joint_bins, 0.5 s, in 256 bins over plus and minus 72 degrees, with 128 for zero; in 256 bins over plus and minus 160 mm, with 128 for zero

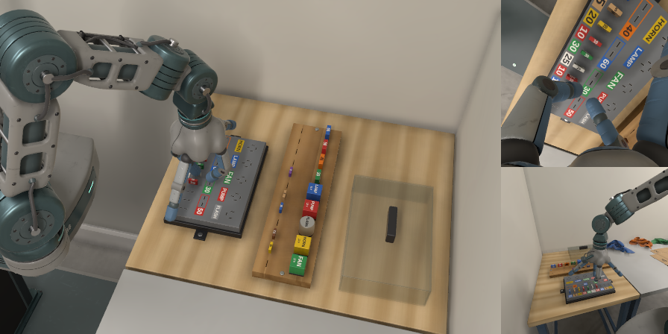R joints 42 -93 12 119 -2 46 64, 392 161 876, 2 7 -100, 98 -21 0, 13, tips 0 -16 157, 124 0 138, 0 16 157, -124 0 139. Torso joints 535. Base. Camera 675 -619 1833, -15 64 -75, 97 24 1

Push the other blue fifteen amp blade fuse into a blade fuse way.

117 156 145 103 135 136 195 22 128 128 128 128 128 128 128 128 128 128 128 128 128 128 128 128
